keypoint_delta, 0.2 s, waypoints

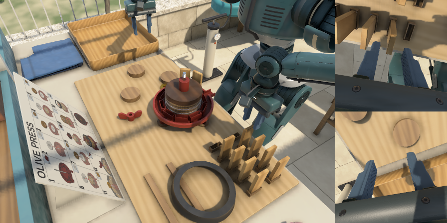R -109 473 929, 0 100 0, -94 0 -35, 47. L 247 541 487, 0 100 0, -50 1 87, 34. Base. Camera 694, -1 71 70, 100 1 0

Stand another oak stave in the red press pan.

R500500500 L500517501 B500500500
